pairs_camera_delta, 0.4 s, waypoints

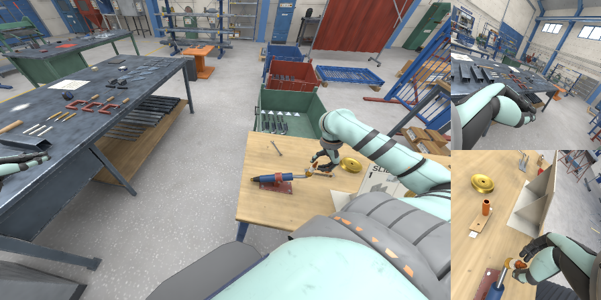R 367 57 603, -30 48 82, 74 66 -12, 23, tips 13 21 105, 20 57 105, 6 57 106. L -478 19 394, 50 -37 78, 85 38 -36, 0, tips 12 -34 104, 20 -40 105, 5 -41 105. Base. Head -29 46. Camera 680, 0 -69 -72

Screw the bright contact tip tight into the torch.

R: position x=+0 y=+0 z=+0 rotation rx=+0.0 ry=-11.3 rz=-11.6 grip=+1 thumb thumb_x=+0 thumb_y=+0 thumb_z=+0 index index_x=+0 index_y=+0 index_z=+0 middle middle_x=+0 middle_y=+0 middle_z=+0 | L: position x=+0 y=+0 z=+0 rotation rx=-0.1 ry=-0.2 rz=+0.2 thumb thumb_x=+0 thumb_y=-4 thumb_z=-1 index index_x=+0 index_y=+0 index_z=+0 middle middle_x=+0 middle_y=+1 middle_z=-1 | base forward=+0 left=+0 turn_left=+0.0 | head pan=-0.1 tilt=-0.1
